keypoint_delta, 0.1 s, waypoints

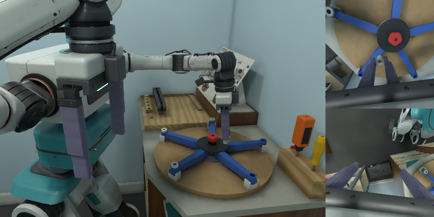R -104 227 367, 0 100 0, 22 0 98, 128. L 226 421 761, 12 99 -4, 29 0 96, 24. Base. Camera 1350, 0 39 92, 100 0 0

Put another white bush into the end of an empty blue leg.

R500501500500499501499499501 L540509421496500475507500521 B501500500
